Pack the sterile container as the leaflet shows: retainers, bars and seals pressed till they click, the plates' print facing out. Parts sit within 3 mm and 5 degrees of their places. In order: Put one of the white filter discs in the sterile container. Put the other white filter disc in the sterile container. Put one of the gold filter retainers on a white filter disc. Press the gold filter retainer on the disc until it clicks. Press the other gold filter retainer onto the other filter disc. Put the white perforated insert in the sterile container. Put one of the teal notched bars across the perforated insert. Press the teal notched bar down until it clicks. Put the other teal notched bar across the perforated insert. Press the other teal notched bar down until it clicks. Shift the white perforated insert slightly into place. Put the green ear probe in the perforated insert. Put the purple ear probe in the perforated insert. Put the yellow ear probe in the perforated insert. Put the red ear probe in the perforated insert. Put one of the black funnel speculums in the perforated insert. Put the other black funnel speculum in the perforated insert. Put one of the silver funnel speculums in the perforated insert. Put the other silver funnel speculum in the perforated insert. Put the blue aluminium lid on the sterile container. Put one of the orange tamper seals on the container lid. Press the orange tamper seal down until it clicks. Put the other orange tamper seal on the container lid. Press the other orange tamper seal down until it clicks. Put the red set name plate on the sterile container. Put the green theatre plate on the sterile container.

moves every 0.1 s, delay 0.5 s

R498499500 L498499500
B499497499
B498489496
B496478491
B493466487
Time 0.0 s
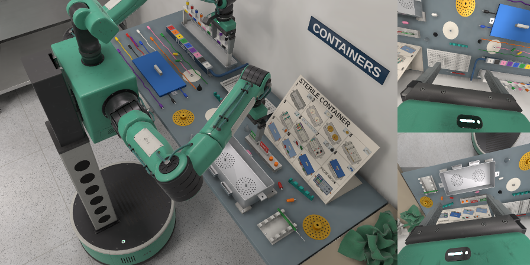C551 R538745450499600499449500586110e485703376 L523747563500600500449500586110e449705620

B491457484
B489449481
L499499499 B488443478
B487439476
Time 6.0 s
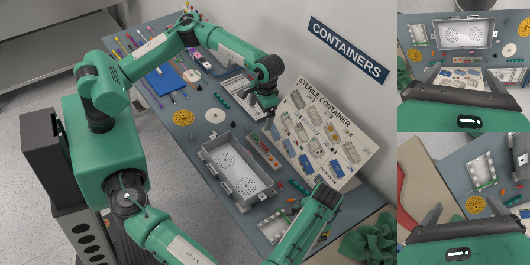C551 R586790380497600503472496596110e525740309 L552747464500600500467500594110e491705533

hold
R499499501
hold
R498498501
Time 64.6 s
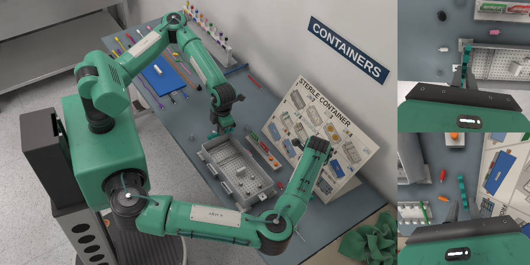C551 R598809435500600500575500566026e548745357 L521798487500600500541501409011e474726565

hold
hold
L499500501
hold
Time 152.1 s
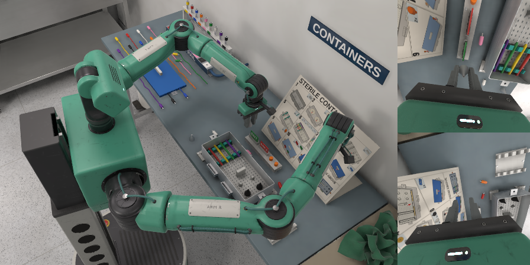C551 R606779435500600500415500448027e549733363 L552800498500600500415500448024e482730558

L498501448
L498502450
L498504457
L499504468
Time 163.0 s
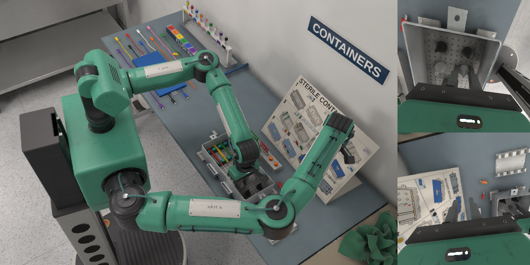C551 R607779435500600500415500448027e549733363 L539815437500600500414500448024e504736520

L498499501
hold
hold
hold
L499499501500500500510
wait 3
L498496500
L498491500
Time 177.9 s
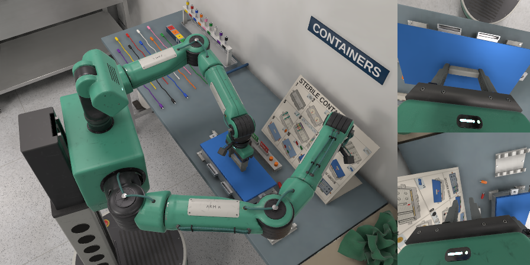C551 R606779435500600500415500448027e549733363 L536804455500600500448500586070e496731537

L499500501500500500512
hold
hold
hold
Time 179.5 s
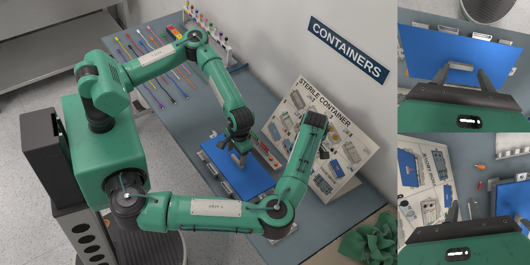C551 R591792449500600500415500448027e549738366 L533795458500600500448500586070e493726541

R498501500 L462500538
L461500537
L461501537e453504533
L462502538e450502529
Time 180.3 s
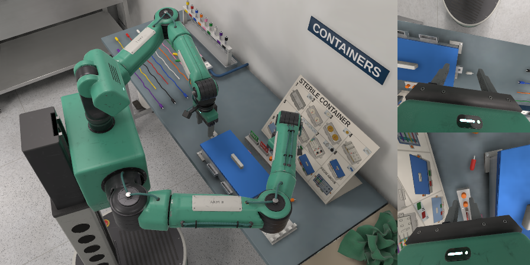C551 R576805462500600500415500448027e550745373 L503792489501600500448501586070e464725573

L485514515
L494507506
L498501500
hold
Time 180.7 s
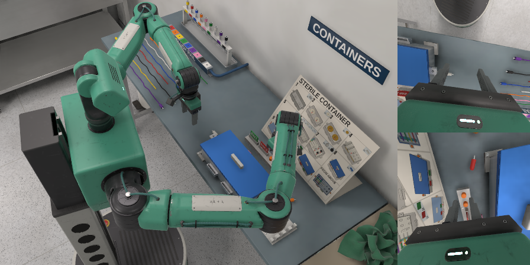C551 R576805462500600500415500448027e550745373 L489793504501600500448501586070e440728586

R499499499
hold
hold
L500499498
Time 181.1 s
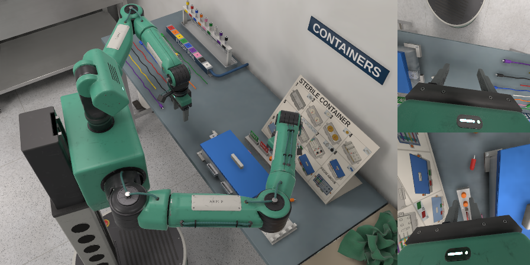C551 R576805462500600500415500448027e550745373 L480799514500600500448500586070e427733590

hold
L500499498
hold
hold
R499506498
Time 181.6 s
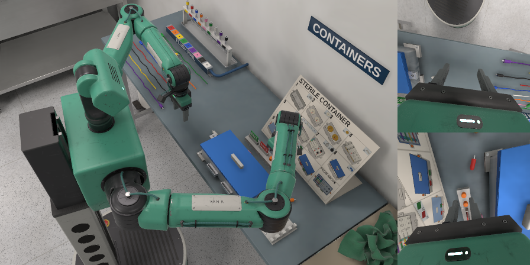C551 R576805462500600500415500448027e550745373 L480799514500600500448500586070e428732590

R499512498
R500517498
R500517498
R499516498
R499513499
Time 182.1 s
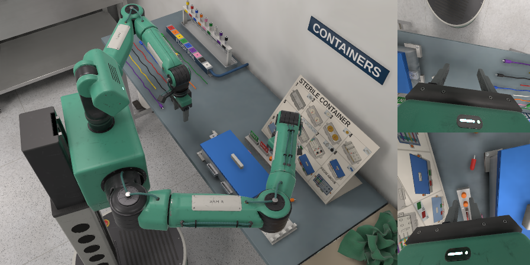C551 R576805462500600500415500448027e550745373 L480799513500600500448500586070e428732590

R499508499
R499504499
hold
hold
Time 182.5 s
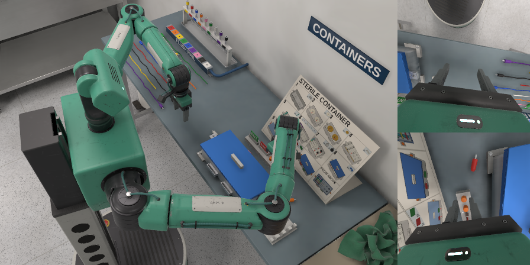C551 R576812461500600500415500448027e550748373 L480799513500600500448500586070e428732590

R500499499500500500473
hold
R499499500
hold
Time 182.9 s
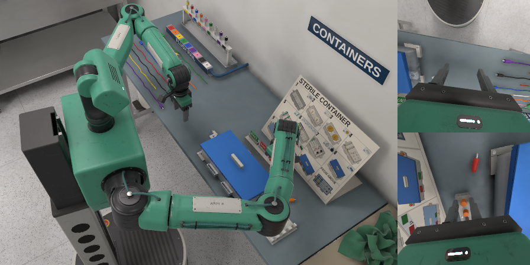C551 R576816461500600500415500448027e549751373 L480799513500600500448500586070e428732590

hold
R499496499
R499492499
R499488499
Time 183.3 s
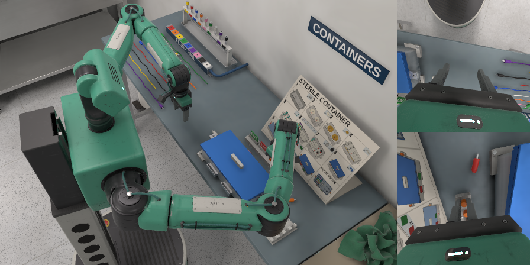C551 R576816461500600500415500448014e549751373 L480799513500600500448500586070e428732590

R499485498
R498473496e501484498
R497461492
R492457482
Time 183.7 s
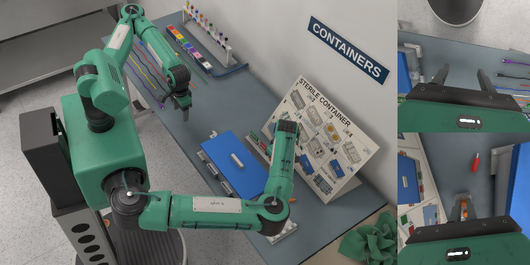C551 R576816461500600500415500448014e549751373 L480799513500600500448500586070e428732590

R488462471
R484473462
R482483456
R480493453e491495455
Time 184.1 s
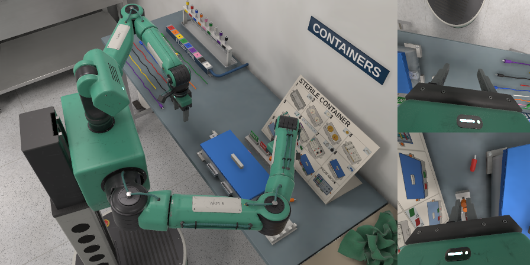C551 R576809461500600500415500448014e550747372 L480799513500600500448500586070e428733590

R479497453
R479500453500500500500
R480503454
R483505461
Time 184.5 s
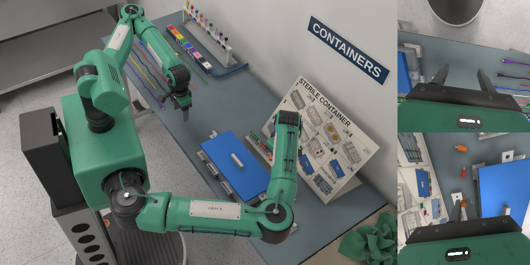C551 R572794453500600500415500448014e549739360 L480799513500600500448500586070e428733590

R487506471
R493504485
hold
hold
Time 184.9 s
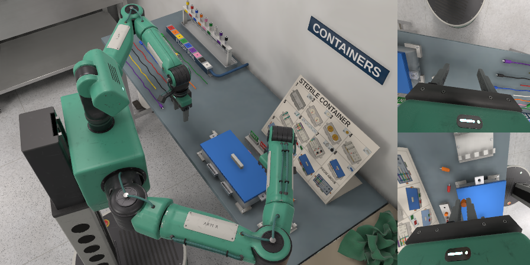C551 R563792431500600501415501448014e543738340 L480799513500600500448500586070e428732590

R499499500
hold
R499499498
hold
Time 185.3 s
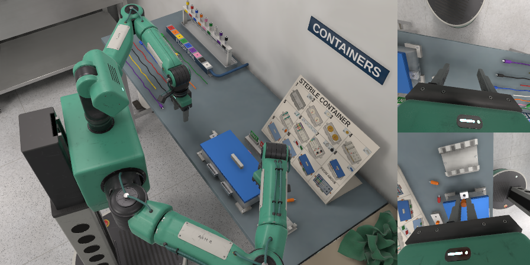C551 R557794418500600501415500448014e538740328 L480799513500600500448500586070e428732590

hold
hold
R498504502
R497510504
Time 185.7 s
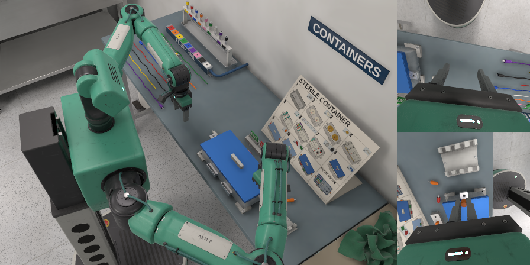C551 R557794418500600500415500448014e538740328 L480799513500600500448500586070e428732590

R498513503
R499514501
R499513499
R499511499
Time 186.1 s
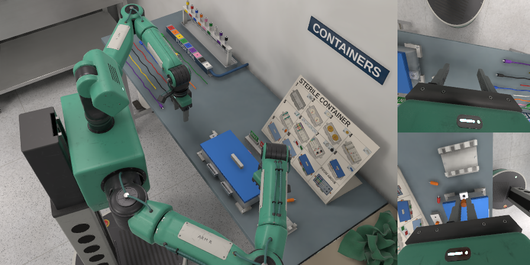C551 R557794418500600500415500448014e538740327 L480799513500600500448500586070e428732590

R499507499
R499503500
hold
hold
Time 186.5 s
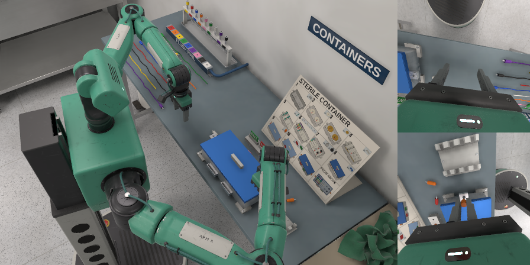C551 R557799419500600500415500448014e538743328 L480799513500600500448500586070e428732590

hold
R499502500
R499505500
R499505500e501500502
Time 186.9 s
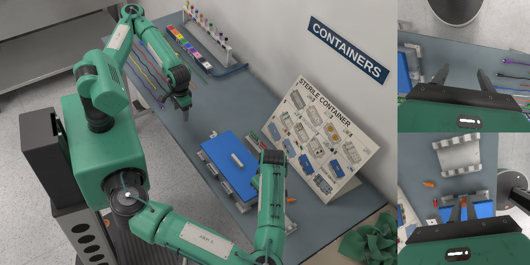C551 R557803419500600500415500448014e538744328 L480799513500600500448500586070e428732590

R499503500500500500510e501499502
Re501499502
hold
hold
R499498499
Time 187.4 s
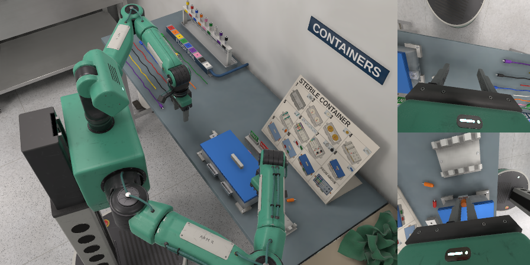C551 R557804419500600500415500448014e538745328 L480799513500600500448500586070e428732590

R499492499
R499487500
R499489501
R498494501
hold
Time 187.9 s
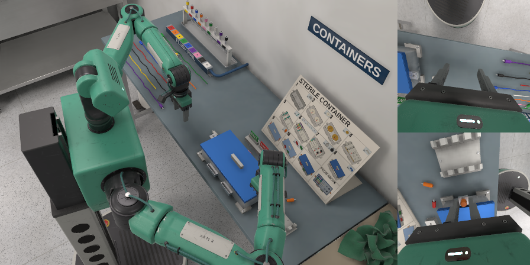C551 R557805419500600500415500448024e539744329 L480799513500600500448500586070e428732590

hold
R499499499500500500476
hold
hold
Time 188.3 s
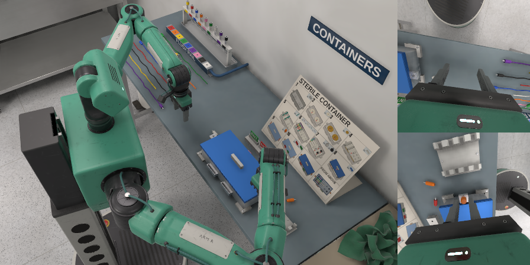C551 R557801419500600500415500448024e539743329 L480799513500600500448500586070e428732590

hold
R500500500
R500503500
R499507500
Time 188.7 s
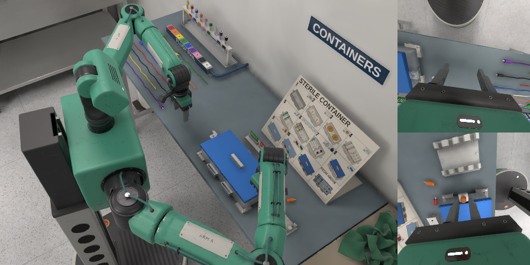C551 R556801420500600500415500448014e539743329 L480799513500600500448500586070e428732590

R499510499
R499511499
R499514499
R499517499
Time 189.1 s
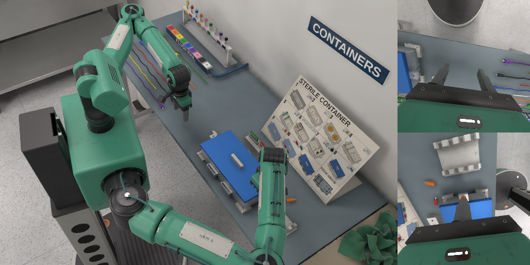C551 R557801420500600500415500448000e539743329 L480799513500600500448500586070e428732590

R499518499
hold
hold
R499513499
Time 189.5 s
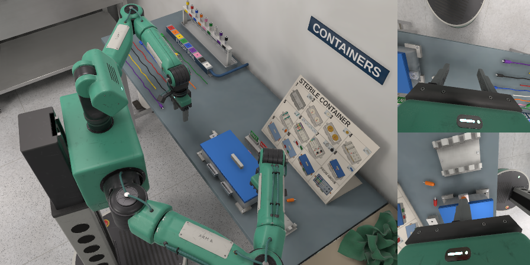C551 R556803420501600501414501448000e539744329 L479798513500600500448500586070e428732590

R499508499
R499501499
R499493501500500500527
R503484513
R506478527e512489527
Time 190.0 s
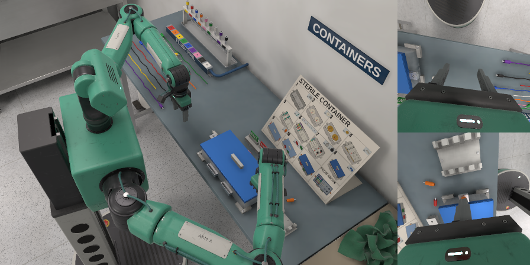C551 R556803420501600500414501448000e539744329 L480799513500600500448500586070e428733590

R509483539e516491540
R512491546e516494545
R513496548
R513497547501500500500
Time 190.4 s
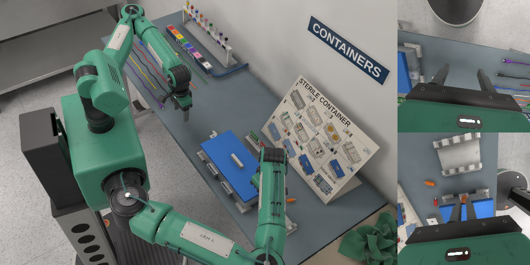C551 R557801421500600500415500448023e539744329 L480799513500600500448500586070e428733590

R512500546
R512504546
R512510546
R512515542e502507547
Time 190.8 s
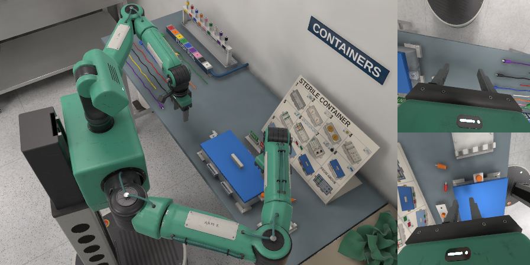C551 R562795438500600500415500448027e545740344 L480799513500600500448500586070e428732590

R508520529e500508533
R504522515
R501515505
hold
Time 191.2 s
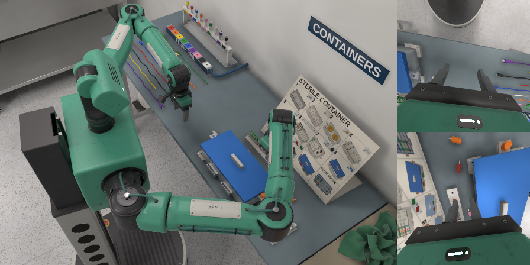C551 R567796455499600500415499448027e549741365 L480799513500600500448500586070e428732590

hold
hold
R500506498
R500513497
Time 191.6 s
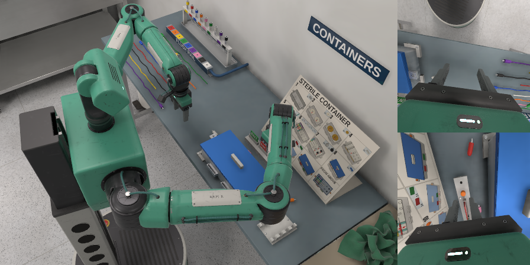C551 R571805469500600500415500448027e550744379 L480799513500600500448500586070e428732590

R500517497
R500517497
R500515498
R499513499
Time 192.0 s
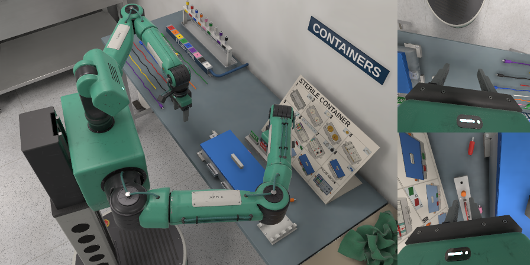C551 R571805470500600500415500448027e550745379 L480799513500600500448500586070e428732590

R499508499
R499504499
hold
R499500499
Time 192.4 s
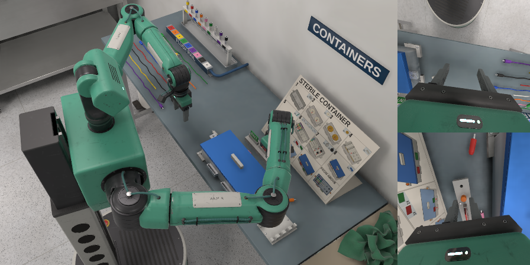C551 R572813469500600500415500448027e550749379 L480799513500600500448500586070e428732590

R500500499500500500473
hold
R499499499
hold
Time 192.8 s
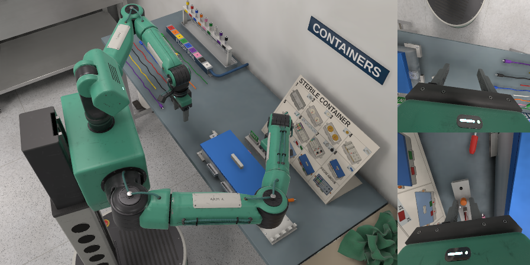C551 R572816469500600500415500448027e549751379 L480799513500600500448500586070e428732590

hold
R499495499
R499492499
R500489499
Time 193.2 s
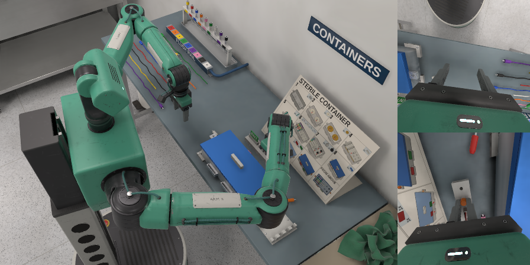C551 R572816469500600500415500448014e549751379 L480799513500600500448500586070e428732590

R499485499e501489503
R497471500
R494457501
R484452504
R472458508
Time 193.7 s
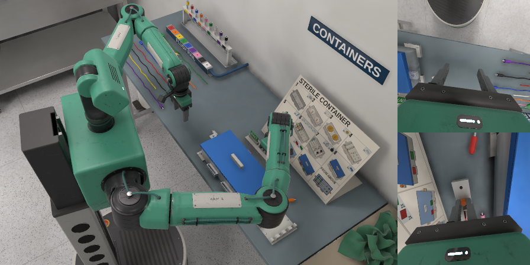C551 R572814469500600500415500448014e549751379 L480799513500600500448500586070e428732590

R460474514
R452489518e499493516
R448497519e498495520
R447499518
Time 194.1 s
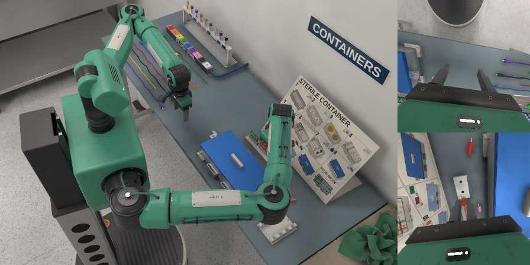C551 R571803469500600500415500448014e550744379 L480799513500600500448500586070e428733590

R447501517
R448498518
R448500518
R449501518
